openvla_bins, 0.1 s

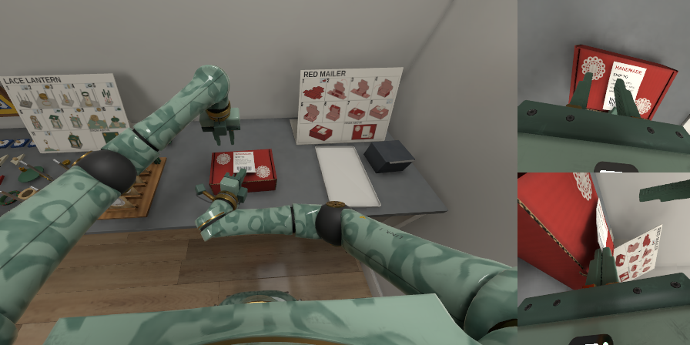R -55 2 591, 28 -60 75, 7 -76 -64, 0. L -114 -108 590, -2 49 87, 100 -7 7, 35. Base. Head -3 53. Camera 571, 0 -60 -80

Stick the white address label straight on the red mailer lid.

128 128 128 128 128 128 0 128 128 128 128 128 128 81 128 128 128 128 128
